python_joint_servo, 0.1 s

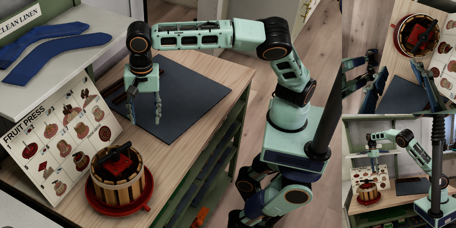R joints -66 34 -53 70 27 88 90, 471 310 309, 0 1 -100, 95 30 0, 60. Torso joints 387. Base. Camera 155 1094 1108, 21 -70 -68, -96 -28 0
arm.servo_j([-1.154, 0.588, -0.919, 1.222, 0.464, 1.540, 1.578])
arm.gripper.move(0.060)
torso.move(0.387)
base.move(0.000, 0.000, 0.000)

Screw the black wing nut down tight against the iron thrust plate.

finish()
